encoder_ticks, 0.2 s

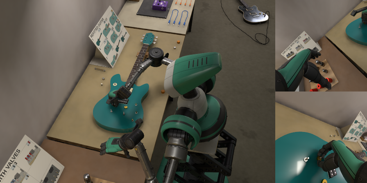R joints 111 16 -95 98 60 -100 111, 549 5 58, 1 0 -100, 86 -51 1, 11, tips 13 33 124, 23 59 125, 6 58 124, -10 42 56, -22 42 51. L joints 0 70 73 128 92 -113 20, 336 415 258, 0 0 -100, -100 0 0, 96, tips 15 12 123, 21 -106 124, 4 -106 125, -13 -107 122, -28 -104 102. Torso joints 142. Base. Camera -24 992 1400, 26 -62 -74, -93 -36 -3
3312,2229,965,3160,2732,912,3305,11,13,33,124,23,59,125,6,58,124,-10,42,56,-22,42,51,2050,2845,2880,3499,3095,765,2274,96,15,12,123,21,-106,124,4,-106,125,-13,-107,122,-28,-104,102,142,0,0,2048

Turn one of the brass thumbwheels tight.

3347,2106,913,2982,2887,802,3568,0,17,42,122,23,55,124,6,55,123,-10,43,55,-21,41,52,2049,2843,2879,3500,3093,767,2273,96,15,12,123,21,-106,124,4,-106,125,-13,-107,122,-28,-104,102,144,0,0,2048
